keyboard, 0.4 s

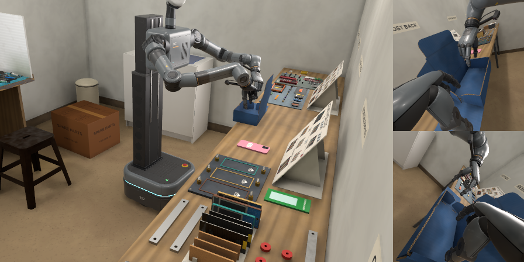R 345 654 1783, 21 98 -5, 53 -7 84, 47, tips 16 3 124, 27 88 125, 6 44 74, -13 40 67. L 391 655 1986, -18 96 -21, -37 13 92, 53, tips 16 1 123, 28 -94 125, 6 -44 75, -13 -40 67. Base. Camera 1574, 3 43 90, 100 -7 0

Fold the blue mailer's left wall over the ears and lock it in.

R> d10 f55 w7 k2 q2 l1 x1 L> a6 f19 w61 k4 l2
